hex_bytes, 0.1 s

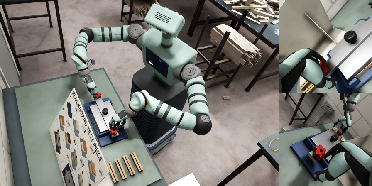R -140 907 786, 0 100 0, 59 0 -81, 31, tips 12 9 104, 11 70 105, 5 36 62. L 16 906 589, 0 100 -1, 89 1 45, 34, tips 13 -10 104, 13 -76 105, 5 -36 62. Base. Camera 1830, 10 74 67, 99 -14 0

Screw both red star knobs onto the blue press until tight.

7C78158067FE8027CFAC780080080080C7ED8038008008008098088027FF80A827C108008008008048138008008008008007FD7FD
